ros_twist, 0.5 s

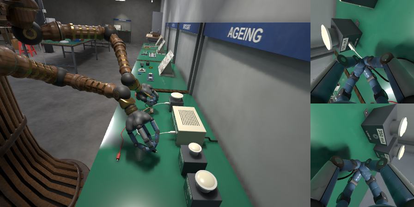R 639 -305 92, 41 -61 -68, -30 -79 53, 5, tips 0 -17 176, 6 -4 171, -2 8 172, -16 5 176. L 777 125 94, 71 23 -67, -23 -82 -53, 5, tips 0 17 177, 6 3 171, -2 -8 172, -17 -5 177. Camera 467 -770 586, 29 83 -48, 95 -29 8

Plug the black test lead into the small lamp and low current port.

right_twist: {linear: {x: 0.070, y: -0.070, z: -0.031}, angular: {x: -0.02, y: -0.03, z: 0.83}}
right_gripper: {position: 0.000}
right_thumb: {thumb_x: 0.002, thumb_y: 0.001, thumb_z: -0.002}
right_index: {index_x: 0.000, index_y: 0.000, index_z: 0.000}
right_middle: {middle_x: 0.000, middle_y: 0.000, middle_z: 0.000}
right_ring: {ring_x: 0.000, ring_y: -0.003, ring_z: 0.000}
left_twist: {linear: {x: -0.008, y: -0.237, z: -0.030}, angular: {x: 0.02, y: -0.03, z: -0.63}}
left_gripper: {position: 0.000}
left_thumb: {thumb_x: 0.000, thumb_y: -0.003, thumb_z: -0.003}
left_index: {index_x: -0.007, index_y: 0.000, index_z: -0.007}
left_middle: {middle_x: 0.000, middle_y: 0.003, middle_z: -0.005}
left_ring: {ring_x: 0.007, ring_y: 0.003, ring_z: -0.007}
